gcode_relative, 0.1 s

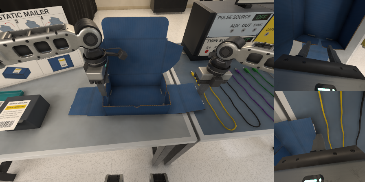R 449 -293 32, 0 2 -100, 1 -100 -2, 0. L 437 120 86, 1 0 -100, -100 0 -1, 56. Base. Head -1 50. Camera 116 -2 434, 65 -1 -76, -2 -100 0

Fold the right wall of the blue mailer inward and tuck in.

T1 G91 G1 X0.1 Y5.7 Z7.7 A3.5 B0.0 C0.1 S0.4
T2 G91 G1 X0.0 Y0.0 Z0.0 A0.0 B0.0 C0.0 S57.7
